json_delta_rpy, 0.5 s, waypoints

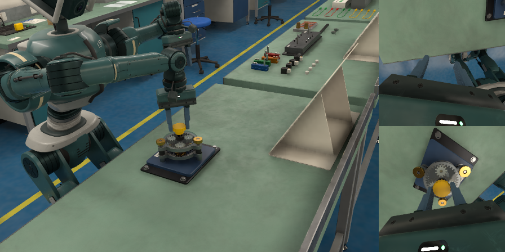R 461 -4 124, 1 0 -100, -74 -67 -1, 40. L 272 326 186, 19 -8 -98, -36 -93 0, 61. Base. Camera 1059 -863 669, -48 74 -46, 85 52 -6

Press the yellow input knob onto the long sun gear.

{"right": {"position": {"x": 0.0, "y": 0.1, "z": -8.4}, "grip": 0.27}, "left": {"position": {"x": 0.3, "y": 0.1, "z": -0.2}}, "base": {"forward": 0.2, "left": 0.0, "turn_left": 0.0}}
